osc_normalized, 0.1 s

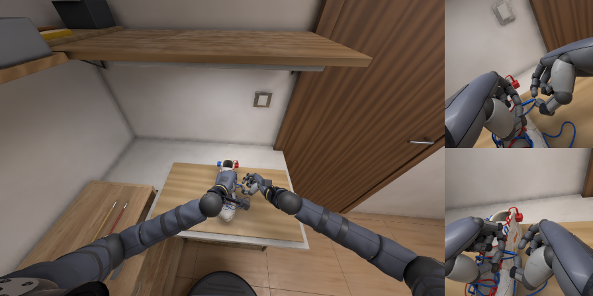R 490 -50 977, 8 76 -65, 99 -13 -2, 5, tips 17 32 107, 18 62 108, 6 43 74, -10 40 67, -21 39 60. L 494 -21 984, 36 -28 -89, -91 10 -40, 0, tips 18 -38 106, 19 -52 107, 7 -44 67, -10 -42 60, -21 -40 54. Base. Camera 132 6 1560, 71 6 -70, 8 -100 0

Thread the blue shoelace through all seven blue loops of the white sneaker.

[-0.001, 0.004, 0.008, -0.073, -0.001, -0.029, 0.90, 0.000, 0.000, 0.000, 0.000, 0.000, 0.000, 0.000, 0.000, 0.000, 0.000, 0.000, 0.000, 0.000, 0.000, 0.000, 0.000, 0.000, 0.000, 0.000, 0.000, 0.000, 1.00, 0.000, 0.000, 0.000, 0.000, 0.000, 0.000, 0.000, 0.000, 0.000, 0.000, 0.000, 0.000, 0.000, 0.000, 0.000, 0.000, 0.000, 0.000]
